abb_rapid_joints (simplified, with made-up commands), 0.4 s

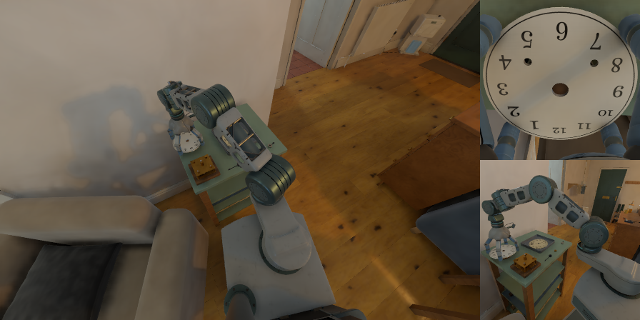R joints -7 -29 50 66 0 63 -120, 623 320 45, 0 0 -100, -92 40 0, 145, tips 0 -81 158, 82 0 158, 0 83 158, -82 0 158. Torso joints 503. Base. Camera 10 151 712, 55 -10 -83, -17 -98 0
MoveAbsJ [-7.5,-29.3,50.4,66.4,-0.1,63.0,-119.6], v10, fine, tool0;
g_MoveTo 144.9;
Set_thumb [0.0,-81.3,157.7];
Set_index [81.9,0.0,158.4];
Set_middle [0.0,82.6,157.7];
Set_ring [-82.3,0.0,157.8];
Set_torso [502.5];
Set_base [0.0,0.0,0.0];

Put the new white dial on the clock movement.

MoveAbsJ [-8.0,-29.0,42.9,69.3,0.0,67.7,-107.8], v150, fine, tool0;
g_MoveTo 129.9;
Set_thumb [0.0,-72.8,159.5];
Set_index [69.4,0.0,160.9];
Set_middle [0.0,68.6,160.4];
Set_ring [-68.1,0.0,160.5];
